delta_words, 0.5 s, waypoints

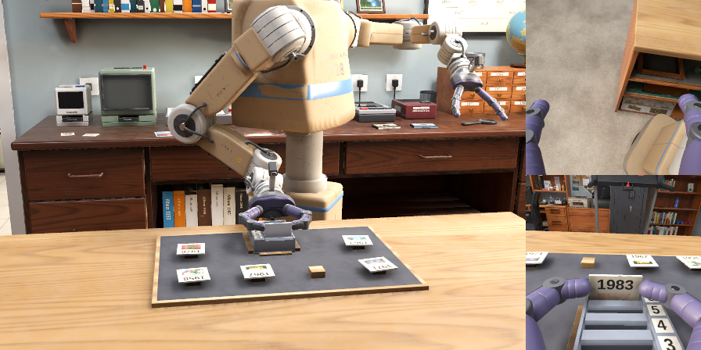R 31 364 1029, 12 8 -99, -99 0 -12, 43, tips 0 -28 130, 0 31 131. L 577 233 1563, 15 68 -72, -95 -10 -29, 126, tips 0 75 146, 0 -74 147. Base. Camera 1256, 0 25 97, 100 0 0

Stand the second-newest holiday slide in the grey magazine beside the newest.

R right 0 open 6t500496500i500502500 L right 0 tipaway 0 B500500500
